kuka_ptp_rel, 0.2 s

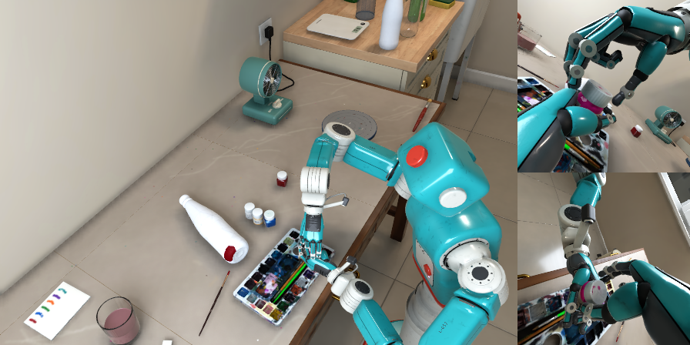R joints 119 45 -86 107 110 -67 -6, 351 -49 126, -2 -5 -100, 34 94 -5, 39, tips 10 7 82, 15 55 83, 4 55 83, -7 27 43, -14 26 39. L joints 77 37 -89 118 130 21 26, 344 -85 99, -18 -98 8, -98 17 -7, 0, tips 10 -29 82, 14 -35 76, 3 -22 55, -9 -63 80, -18 -63 71. Torso joints 179. Camera 547 554 966, -9 -72 -69, -98 19 -7

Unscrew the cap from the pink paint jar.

R: PTP_REL {A1 4.21, A2 0.38, A3 -3.07, A4 5.61, A5 -9.72, A6 0.86, A7 22.32}
R: GRIP(38.4)
